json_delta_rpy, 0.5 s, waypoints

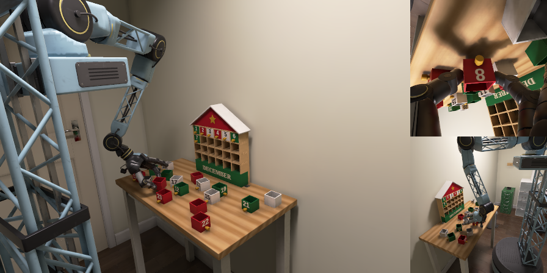R 481 183 61, 42 -43 -80, 88 40 25, 47, tips 0 -37 175, 30 113 167, 0 33 177, -30 110 168. Camera -294 -697 562, 78 57 -25, 57 -82 -7

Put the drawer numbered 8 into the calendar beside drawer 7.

{"arm": {"position": {"x": 62.3, "y": -23.6, "z": 86.7}, "rotation": {"roll": -2.9, "pitch": -0.6, "yaw": 22.0}, "grip": 0.20, "thumb": {"thumb_x": 0.0, "thumb_y": 13.0, "thumb_z": -3.0}, "index": {"index_x": 0.0, "index_y": -9.9, "index_z": 6.3}, "middle": {"middle_x": 0.0, "middle_y": -17.6, "middle_z": -4.5}, "ring": {"ring_x": 0.0, "ring_y": -12.0, "ring_z": 7.2}}}
